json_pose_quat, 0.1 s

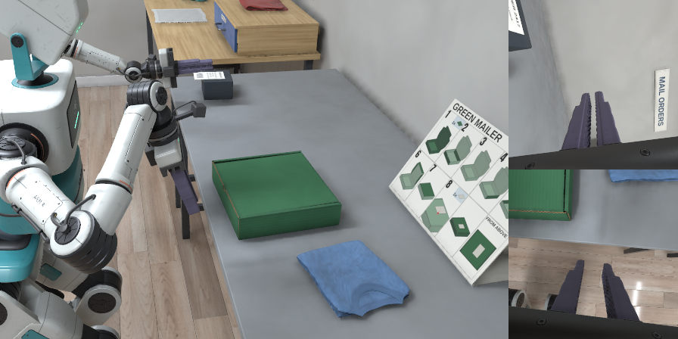R 402 -277 165, 31 0 -95, 0 -100 0, 29. L 530 566 174, 100 -1 8, -8 0 100, 8. Base. Camera 337 -1271 824, 17 85 -50, 98 -18 3
{"right": {"position": [0.402, -0.277, 0.165], "rotation": [0.001, 0.988, 0.001, 0.156], "gripper": 0.029}, "left": {"position": [0.530, 0.566, 0.174], "rotation": [0.523, 0.483, 0.477, 0.516], "gripper": 0.008}, "base": [0.000, 0.000, 0.000]}

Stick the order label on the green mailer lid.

{"left": {"position": [0.509, 0.598, 0.159], "rotation": [0.518, 0.488, 0.484, 0.509], "gripper": 0.011}}
